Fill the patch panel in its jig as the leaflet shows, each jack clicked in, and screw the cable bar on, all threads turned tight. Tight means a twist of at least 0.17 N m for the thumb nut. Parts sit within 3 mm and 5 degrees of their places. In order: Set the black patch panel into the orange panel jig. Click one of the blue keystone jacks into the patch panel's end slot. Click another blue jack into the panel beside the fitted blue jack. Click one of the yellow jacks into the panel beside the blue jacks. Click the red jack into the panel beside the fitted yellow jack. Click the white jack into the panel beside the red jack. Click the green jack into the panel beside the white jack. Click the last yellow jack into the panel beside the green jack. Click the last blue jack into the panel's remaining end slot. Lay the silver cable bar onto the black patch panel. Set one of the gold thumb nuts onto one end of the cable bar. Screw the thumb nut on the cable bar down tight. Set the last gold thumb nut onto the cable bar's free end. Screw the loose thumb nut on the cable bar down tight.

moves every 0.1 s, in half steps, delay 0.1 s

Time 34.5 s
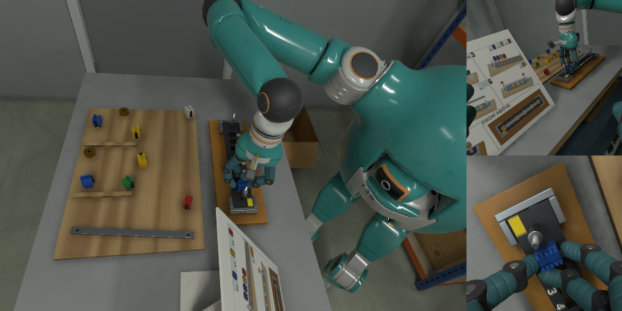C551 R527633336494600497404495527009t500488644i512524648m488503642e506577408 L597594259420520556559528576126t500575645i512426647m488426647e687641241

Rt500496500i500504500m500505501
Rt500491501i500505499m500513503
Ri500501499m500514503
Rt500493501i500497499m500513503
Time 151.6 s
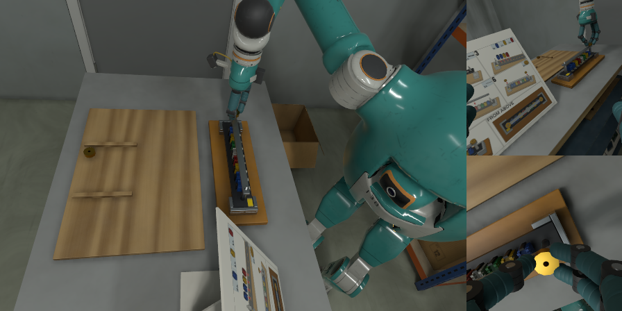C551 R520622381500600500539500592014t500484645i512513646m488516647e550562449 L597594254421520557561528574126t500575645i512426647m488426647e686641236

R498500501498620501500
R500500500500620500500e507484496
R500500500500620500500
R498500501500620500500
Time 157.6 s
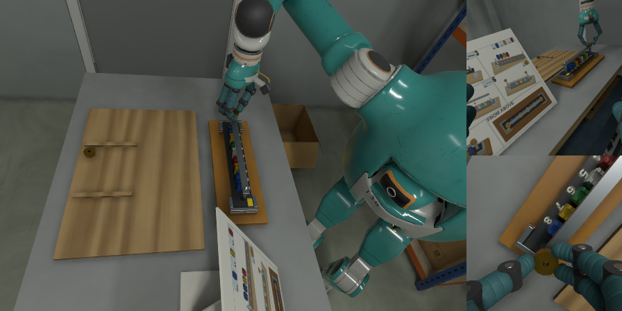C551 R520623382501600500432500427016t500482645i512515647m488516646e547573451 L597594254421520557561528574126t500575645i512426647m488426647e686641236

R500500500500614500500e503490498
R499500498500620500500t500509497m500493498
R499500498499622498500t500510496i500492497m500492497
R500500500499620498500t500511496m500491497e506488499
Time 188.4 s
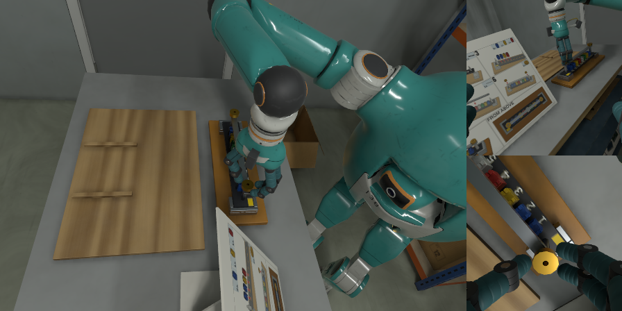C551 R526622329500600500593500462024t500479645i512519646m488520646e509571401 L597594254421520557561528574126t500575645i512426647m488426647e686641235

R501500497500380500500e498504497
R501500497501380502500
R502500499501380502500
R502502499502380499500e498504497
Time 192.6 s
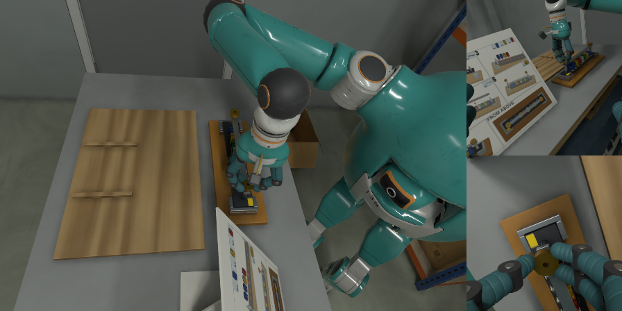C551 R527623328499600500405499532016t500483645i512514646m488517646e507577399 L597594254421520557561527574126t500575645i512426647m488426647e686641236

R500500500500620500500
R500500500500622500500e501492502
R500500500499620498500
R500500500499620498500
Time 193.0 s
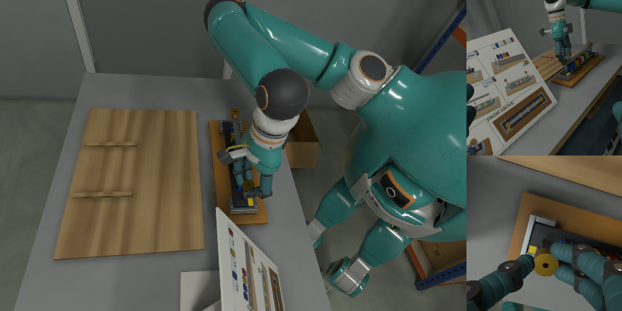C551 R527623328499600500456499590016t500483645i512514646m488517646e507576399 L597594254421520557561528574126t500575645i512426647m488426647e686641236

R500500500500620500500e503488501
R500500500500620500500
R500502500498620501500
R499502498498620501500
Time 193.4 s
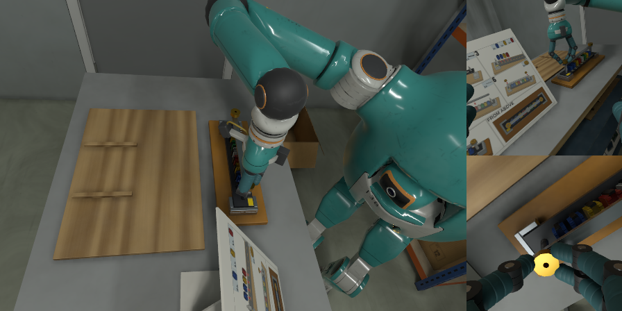C551 R527623329500600501552500586015t500483645i512514646m488517646e508574400 L597594254421520557561528574126t500575645i512426647m488426647e686641236

R499500498500622500500
R500500500499620498500
R500500500499620498500e504488507
R500500500500620500500
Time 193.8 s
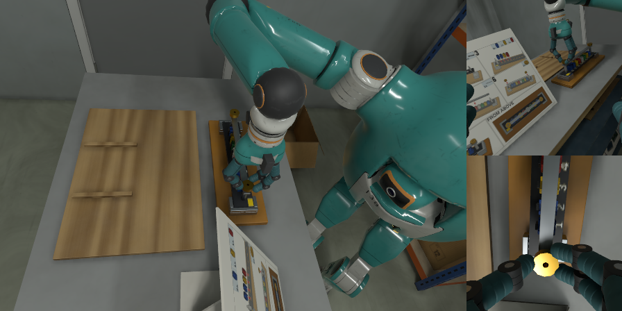C551 R526623329500600500599500513016t500483645i512514646m488516646e508573400 L597594254421520557561528574126t500575645i512426647m488426647e686641236

R502500499500620500500
R500500500498620501500
R500500500498612501500
R500500500500572500500
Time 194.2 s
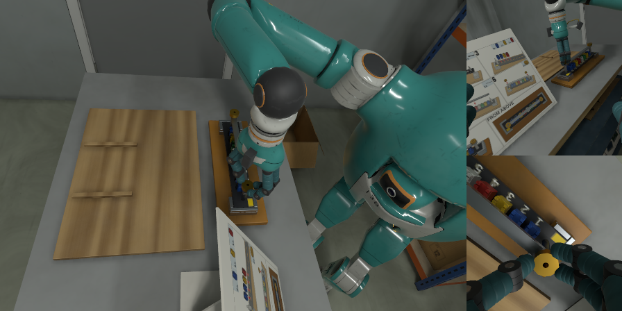C551 R526623329500600500572500431016t500483645i512514646m488516646e509571401 L597594254421520557561528574126t500575645i512426647m488426647e686641236

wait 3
Rt500505498i500497499m500495498
Rt500499500i500499500m500499500
Rt500498500i500502500m500502500
Rt500497500i500503500m500503500
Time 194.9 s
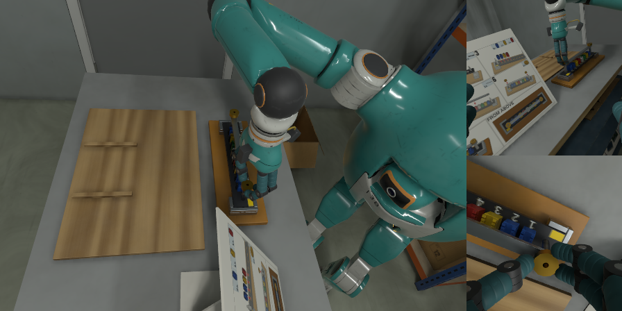C551 R527623329500600500556500417017t500482645i512514646m488517646e509571401 L597594254421520557561528574126t500575645i512426647m488426647e686641236

hold
hold
R500498500500474500500
R497496499500426500500
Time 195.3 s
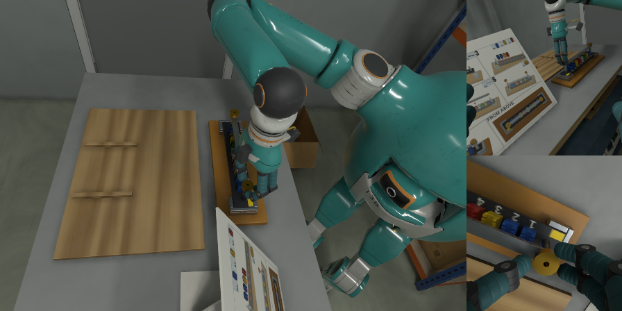C551 R526623329500600500558500419022t500479645i512517646m488520646e509571401 L597594254421520557561528574126t500575645i512426647m488426647e686641236

R496496498500392500500e501498497
R499496498500382500500
R501496497500382500500
R501498497501382502500i500501500
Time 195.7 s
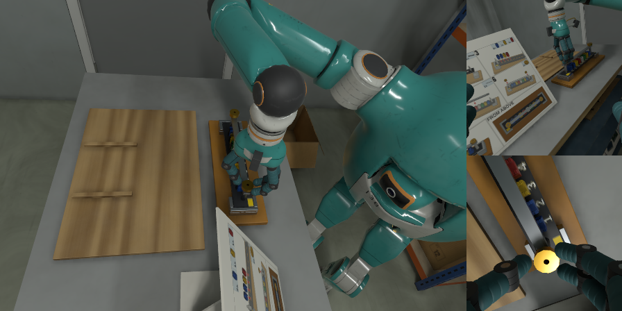C551 R526622329500600500599500483023t500479645i512518646m488520646e509571401 L597594254421520557561528574126t500575645i512426647m488426647e686641235

R499500498501380502500i500502500
R500500500502380499500e498504497
R502500499502380499500t500499500
R502500499500380500500
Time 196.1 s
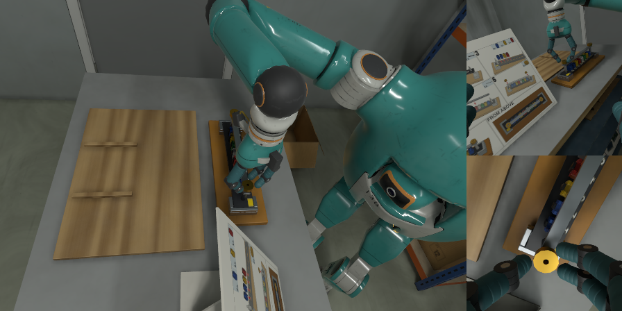C551 R526621328500600501575499566023t500479645i512519646m488520646e508573400 L597594254421520557561528574126t500575645i512426647m488426647e686641236

R502502499500380500500
R502500499500380500500e500500500
R502500499501380502500i500501501m500501500
R503498501501380502500
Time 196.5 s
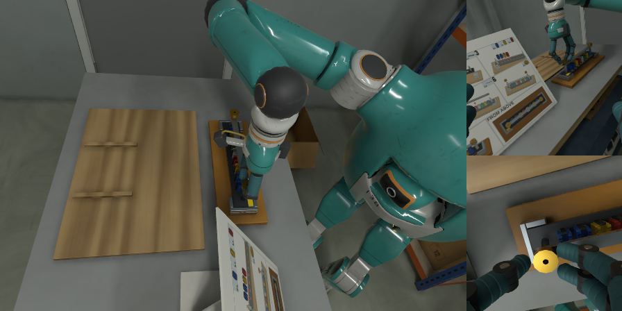C551 R526622328500600500495500600024t500478645i512520646m488520646e508574399 L597594254421520557561527574126t500575645i512426647m488426647e686641236

R503500501500380500500
R501500502500380500500
R501500502500380500500
R501500502500380500500e500506500
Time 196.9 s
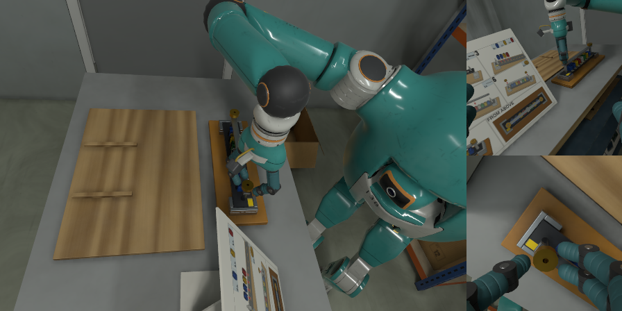C551 R527622328499600500419500559025t500478645i512521647m488521646e507576399 L597594254421520557561528574126t500575645i512426647m488426647e686641236

R498500501500380500500
R498500501501380502500
R499500503501380502500e501502497
R501500502502380499500
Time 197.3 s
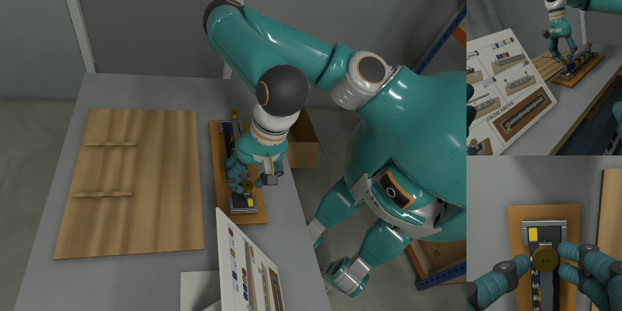C551 R527622329499600499404499474025t500478645i512521647m488521646e507578399 L597594254421520557561528574126t500575645i512426647m488426647e686641235

R500500500502380499500
R498504501500380500500
R498504501500380500500
R498504501501380502500e499506498
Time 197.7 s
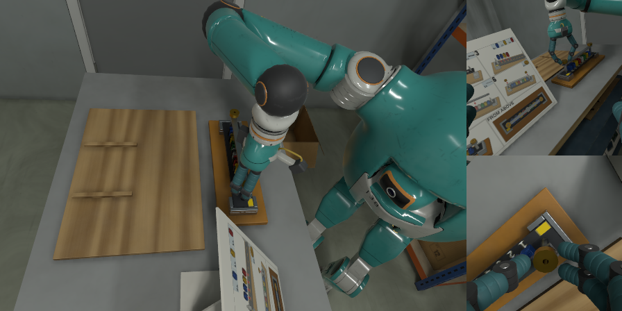C551 R527622329500600499460500408025t500478645i512521647m488521646e507580399 L597594254421520557561528574126t500575645i512426647m488426647e686641236

R499502498501406502500t500505500i500494500m500495500
R500502500500456500500
Ri500494500
R500500500500498500500t500499500i500494500m500495500
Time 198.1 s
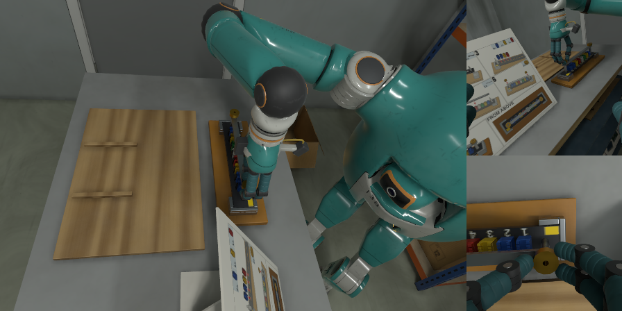C551 R526622329500600500512500401019t500482645i512517647m488517647e506581399 L597594254421520557561527574126t500575645i512426647m488426647e686641236

Rt500499500i500499499m500495500
Rt500504499i500496498m500498499
R498500501t500509497i500495497m500497498
Rt500512496i500492497m500495497
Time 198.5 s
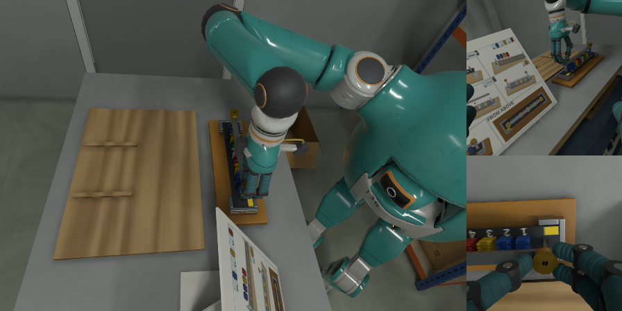C551 R526622329500600500513500401017t500481646i512516647m488515647e506581399 L597594254421520557561527574126t500575645i512426647m488426647e686641236

R500500500500528500500t500508497i500494498m500496498
R502498499500576500500m500495498
R502498499500608500500
R502500499497618499500i500493498e504486507
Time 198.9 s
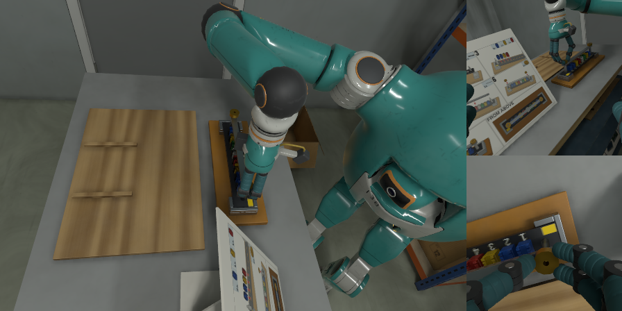C551 R527622329500600500476500403016t500483645i512516647m488516646e506581399 L597594254421520557561528574126t500575645i512426647m488426647e686641236

R502500499497620499500t500509497i500492498m500494498
R502498499500620500500t500510496i500492497m500493498
R500498500500620500500i500491497
R500500500500620500500e503488501
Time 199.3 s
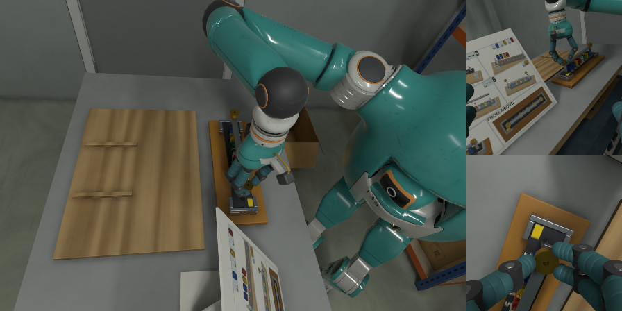C551 R527622329500600500410500457015t500483645i512515647m488516646e507579399 L597594254421520557561528574126t500575645i512426647m488426647e686641236

R500500500499620498500
R500498500499622498500
R499500498500622500500
R499500498500620500500
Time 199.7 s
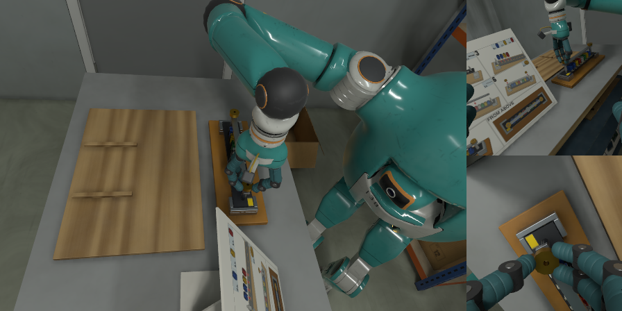C551 R527622328500600500410500544015t500483645i512515647m488515646e507577399 L597594254421520557561528574126t500575645i512426647m488426647e686641235

R499498498498620501500e503488501
R499498498498620501500
R498500501500620500500
R498500501500620500500
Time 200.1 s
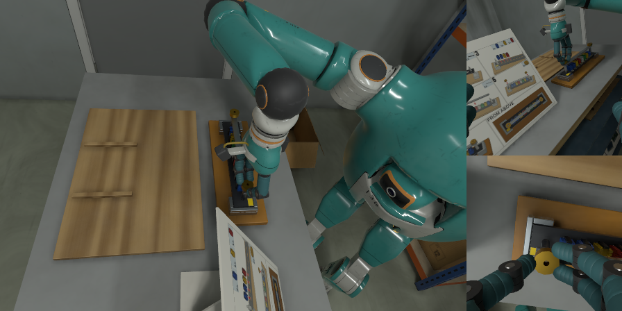C551 R527623328500600500478500598015t500484645i512515647m488515646e507575399 L597594254421520557561528574126t500575645i512426647m488426647e686641236

R498500501500622500500e503490501
R498500501500620500500
R498498501497620499500
R498500501497620499500
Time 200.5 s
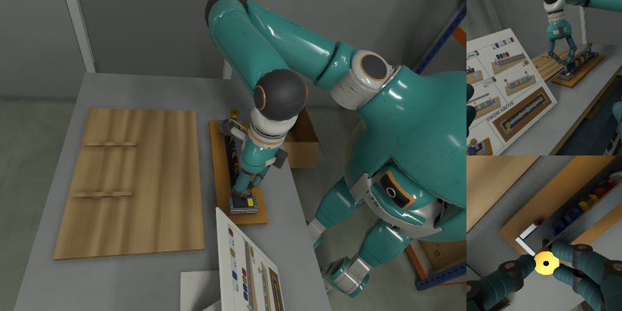C551 R526623328500600501554499584015t500483645i512515647m488515646e508574399 L597594254421520557561528574126t500575645i512426647m488426647e686641236

R498500501500620500500e503490501
R500498500500620500500
R501500502500622500500
R501500502499620498500
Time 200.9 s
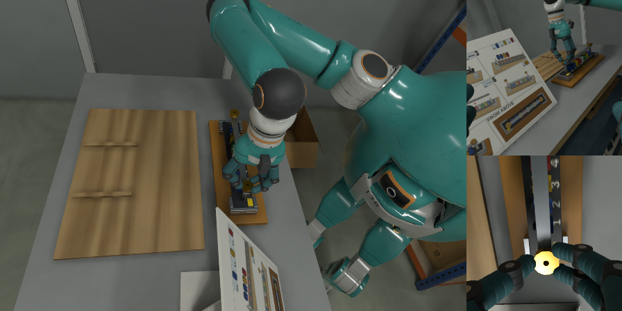C551 R526623328500600500599500511015t500483645i512515647m488515646e508572400 L597594254421520557561528574126t500575645i512426647m488426647e686641236

R501500502499620498500
R501500502500620500500e503490505
R501500502500594500500
R500498500500546500500
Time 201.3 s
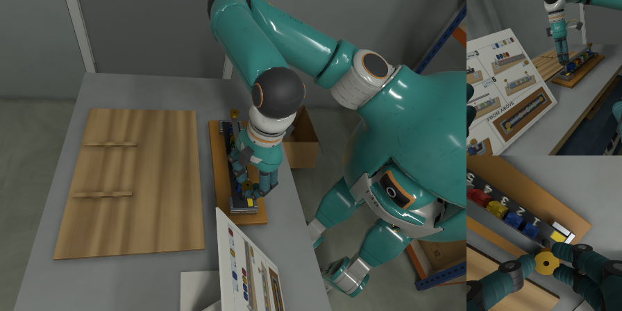C551 R526623329501600500564500423015t500483645i512515647m488515646e509571401 L597594254421520557561528574126t500575645i512426647m488426647e686641236

R500500500500512500500t500508497i500493498m500494498
Rt500507498i500494498m500495498
hold
Rt500503499i500497499m500497499
Rt500501500i500499500m500499500
Rt500499500i500501500m500502500
Rt500498500i500503500m500503500
R500500500t500497500i500503500m500503500
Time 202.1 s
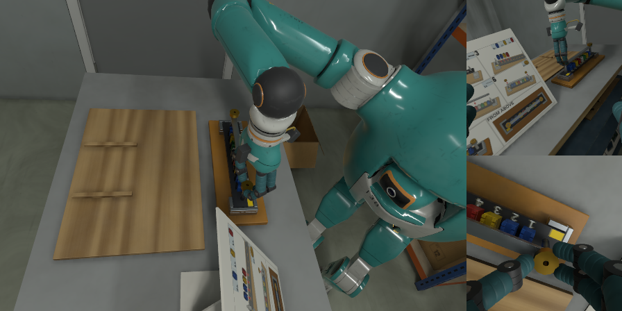C551 R526623329501600500555500416017t500482646i512516647m488516646e509571401 L597594254421520557561528574126t500575645i512426647m488426647e686641236

hold
Ri500502500
Ri500502500m500501500
R500498500500474500500m500501500
R500496500501426502500m500501500
R499496498501394502500t500499500m500501500
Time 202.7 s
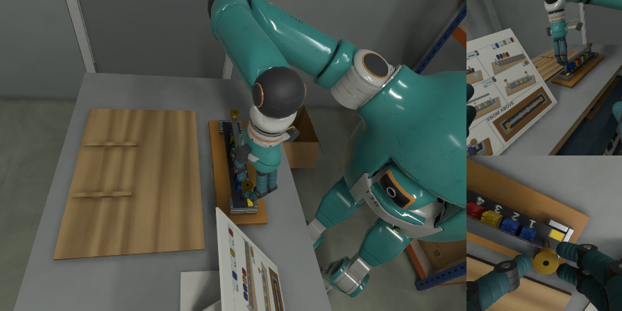C551 R526622329501600500561500421023t500479646i512520647m488519646e509571401 L597594254421520557561528574126t500575645i512426647m488426647e686641236

R501496497500382500500
R501498497500380500500e499502498
R500498500501380502500
R500500500501382502500
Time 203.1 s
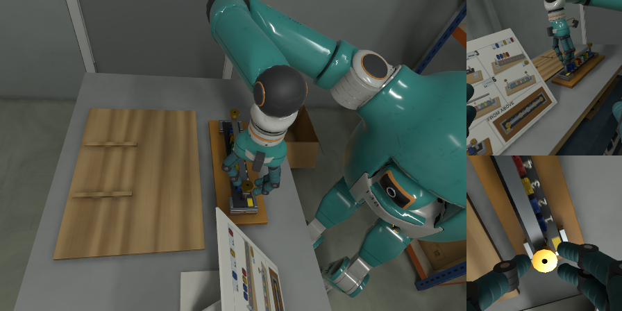C551 R526622328500600500600500492025t500478646i512520647m488520647e508572400 L597594254421520557561528574126t500575645i512426647m488426647e686641236

R502500499500382500500
R501500497500382500500e499504498
R501500497501380502500
R502500499501380502500
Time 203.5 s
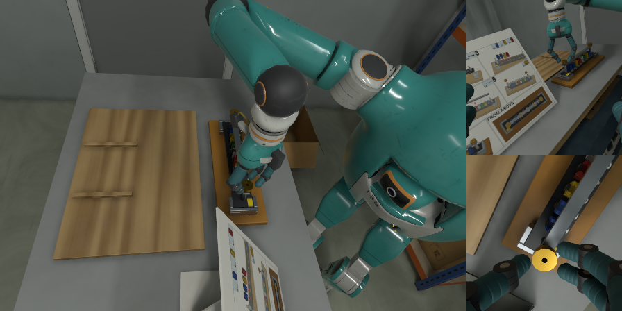C551 R526622328500600500569500572025t500478646i512520647m488520647e508573400 L597594254421520557561528574126t500575645i512426647m488426647e686641236

R502500499502380499500
R500500500502382499500e498504501
R501500502500382500500
R503500501500382500500
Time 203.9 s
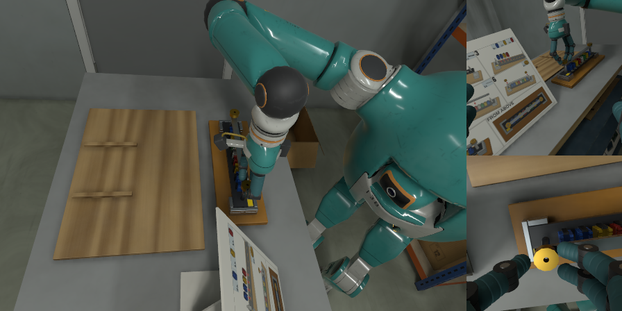C551 R527622328500600500487500599025t500478646i512520647m488520647e508575399 L597594254421520557561528574126t500575645i512426647m488426647e686641236

R503502501501382502500
R500500500501380502500e498504501
R501500502500380500500
R501500502500382500500
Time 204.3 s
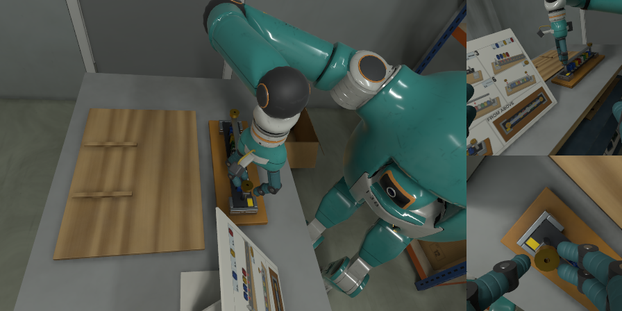C551 R527622328500600500415500552025t500478646i512520647m488520647e507576399 L597594254421520557561528574126t500575645i512426647m488426647e686641236

R499500503500380500500
R498500501501380502500
R500500500503382501500e497506499
R500500500502382499500
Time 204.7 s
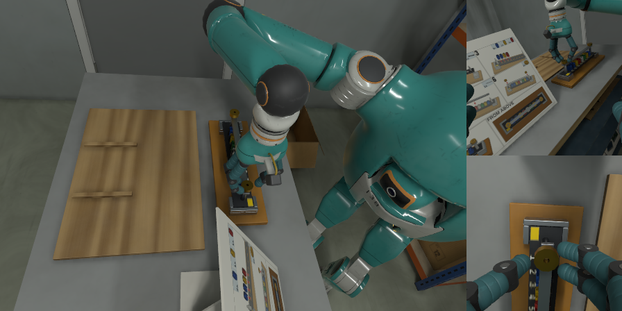C551 R527622329500600500406500467025t500478646i512520647m488520647e507579399 L597594254421520557561528574126t500575645i512426647m488426647e686641236

R498502501500380500500
R498504501500380500500
R498504501501380502500e500506500
R500502500501408502500t500505500i500494499m500495500
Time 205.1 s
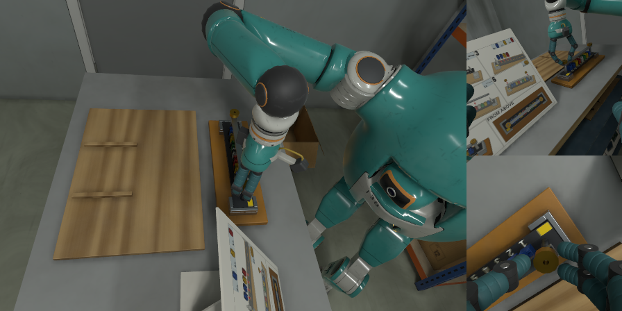C551 R527622329500600500456500410025t500478646i512520647m488520647e506581399 L597594254421520557561528574126t500575645i512426647m488426647e686641236

R500500500500456500500
R500500500502488499500t500505500i500494500
Rt500501500i500495500m500500499
R500500500500500500500i500495500m500500499
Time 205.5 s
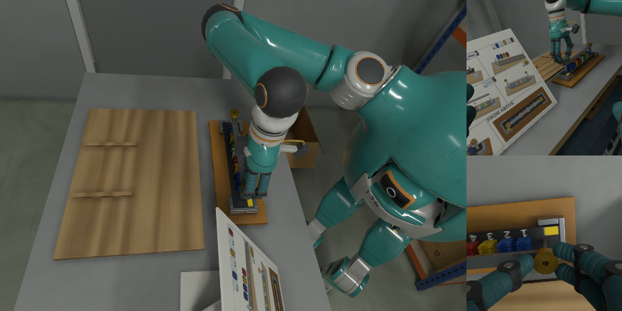C551 R527622329500600500508500400018t500482646i512516647m488518647e506581398 L597594254421520557561528574126t500575645i512426647m488426647e686641236

Rt500503499i500499499m500498499
Rt500507497i500497498m500495499
Rt500510496i500495497m500493498
R500500500500528500500t500508497i500495498m500494499
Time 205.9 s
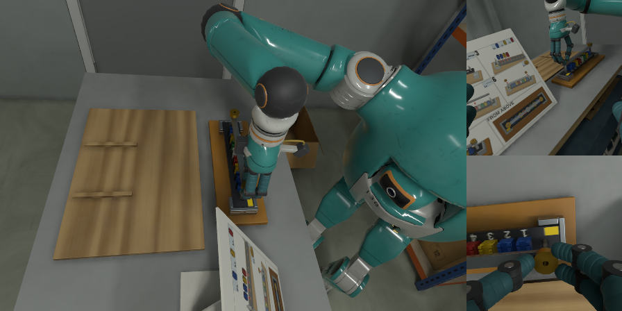C551 R527622329500600500508500400016t500483645i512515647m488517646e506581398 L597594254421520557561528574126t500575645i512426647m488426647e686641236

R500500500500574500500t500508497i500494498m500493498
R502500499500608500500
R502500499500618500500e502488503
R502500499497620499500t500509497i500493498m500493498
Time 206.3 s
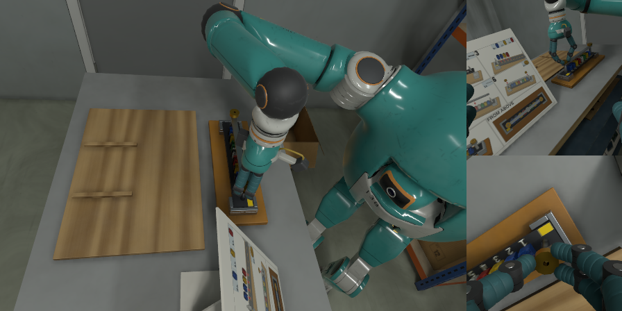C551 R527623329500600501452500412015t500483645i512514646m488517646e506581398 L597594254421520557561528574126t500575645i512426647m488426647e686641236

R502500499498620501500t500510497m500492498
R502500499500620500500t500511496i500492497m500491497
R500500500499620498500
R500500500499620498500t500510496i500491497e503488505
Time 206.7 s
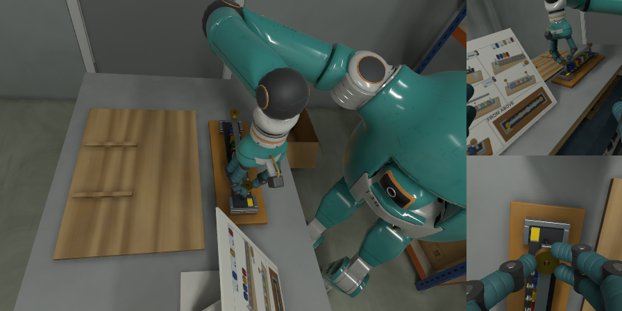C551 R527622328500600500402500483014t500484645i512514646m488517647e507579399 L597594254421520557561527574126t500575645i512426647m488426647e686641236

R500500500500620500500
R500500500500618500500
R500500500500620500500
R500500500500620500500e502490503
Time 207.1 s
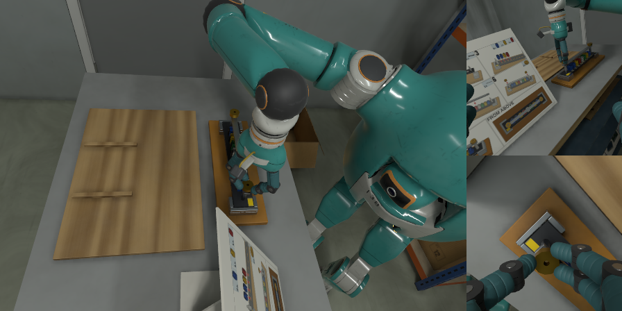C551 R527623328500600500425500566014t500484645i512514646m488516646e507577399 L597594254421520557561527574126t500575645i512426647m488426647e686641236

R500500500498620501500
R498500501498620501500
R498500501499620498500
R498500501499620498500e503490505
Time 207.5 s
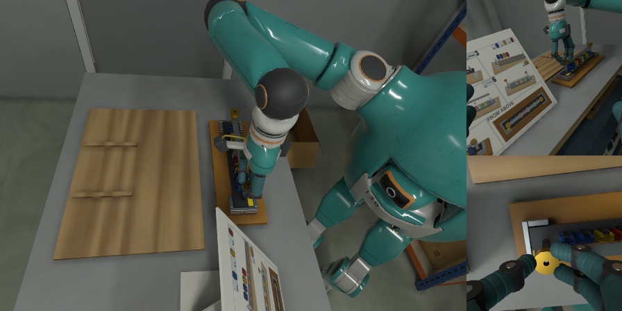C551 R526623328500600500504500600014t500484645i512514646m488516646e508575399 L597594254421520557561528574126t500575645i512426647m488426647e686641235

R500500500500620500500
R500500500500620500500
R500500500500620500500
R500500500498620501500e504488502
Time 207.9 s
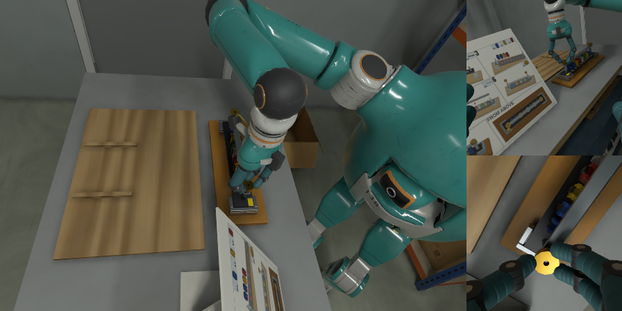C551 R526623328500600500581500559014t500484645i512514646m488516646e508574400 L597594254421520557561528574126t500575645i512426647m488426647e686641236

R500500500498620501500
R500500500499618498500
R500500500499620498500
R500500500500620500500
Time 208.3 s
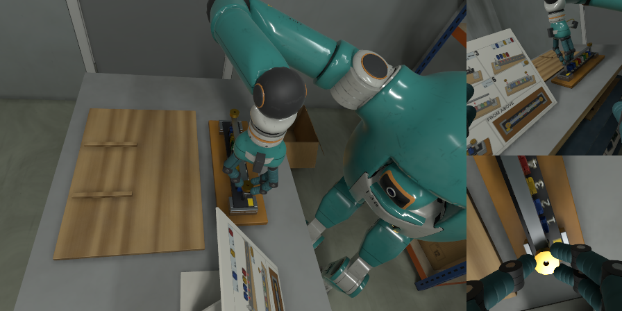C551 R526623329500600500597500475014t500484645i512514646m488516646e508572401 L597594254421520557561528574126t500575645i512426647m488426647e686641236

R502500499498620501500
R502500499498594501500e504488502
R500500500500546500500
hold
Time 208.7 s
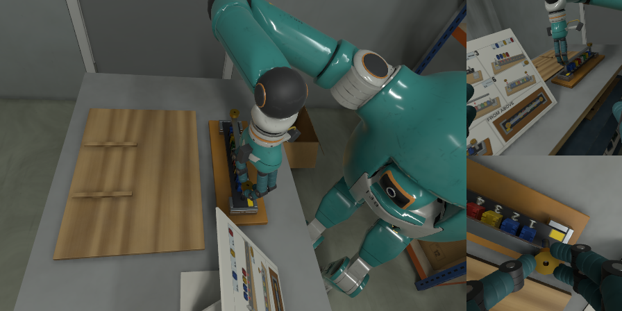C551 R526623329500600500554500416014t500484645i512514646m488516646e509571401 L597594254421520557561528574126t500575645i512426647m488426647e686641236

hold
Rt500508497i500494498m500494498
Rt500503499i500498499m500498499
Rt500499500i500501500m500501500
Rt500498500i500502500m500502500
Rt500497500i500503500m500503500
Rt500497500i500503500m500503500
Ri500503500m500503500
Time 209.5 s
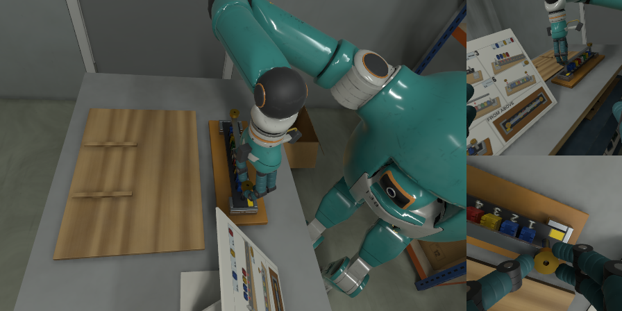C551 R526623329500600500552500415020t500481646i512516647m488519646e509571401 L597594254421520557561528574126t500575645i512426647m488426647e686641235

Rm500501500
R500500500500492500500i500503500
R500500500500452500500i500502500
R499498498500408500500
R499496498502386499500t500499500
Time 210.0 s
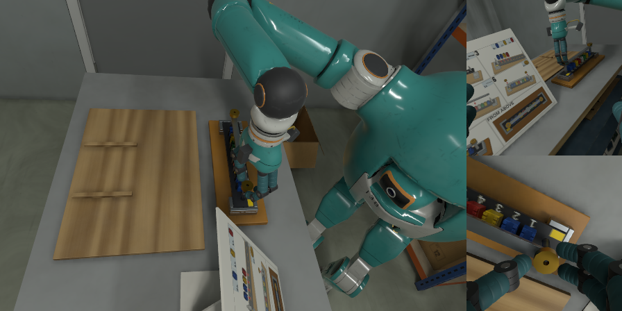C551 R526623329500600500565500424024t500479646i512520647m488520646e509571401 L597594254421520557561528574126t500575645i512426647m488426647e686641236

R499498498502382499500
R501498497500382500500
R499500498500382500500
R500500500500382500500e499504498
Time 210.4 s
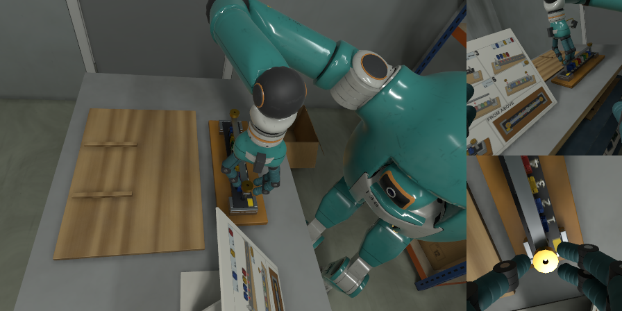C551 R526622328500600500600500499025t500478646i512520647m488520646e508573400 L597594254421520557561528574126t500575645i512426647m488426647e686641236

R502500499501382502500
R502500499501382502500
R501500497502380499500e498504497
R502500499500382500500
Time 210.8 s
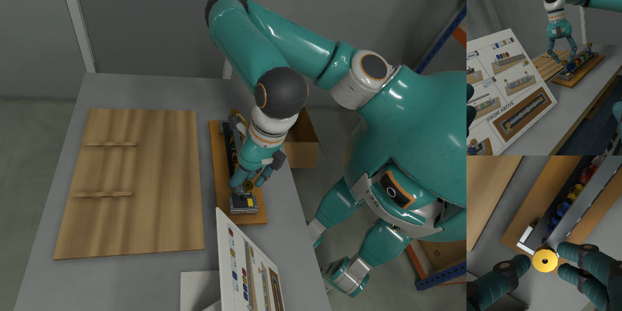C551 R526622328500600500564500577025t500478646i512520647m488520646e508574399 L597594254421520557561528574126t500575645i512426647m488426647e686641236

R502500499500382500500
R503500501501382502500
R502500499501382502500
R501500502500382500500e500502504
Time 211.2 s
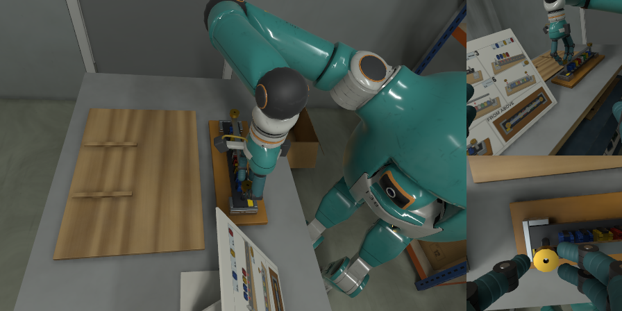C551 R527622328500600500492500600025t500478646i512520647m488520646e507576399 L597594254421520557561528574126t500575645i512426647m488426647e686641235

R501500502500382500500
R501500502500382500500
R501502502502382499500
R498500501501382502500e499504503
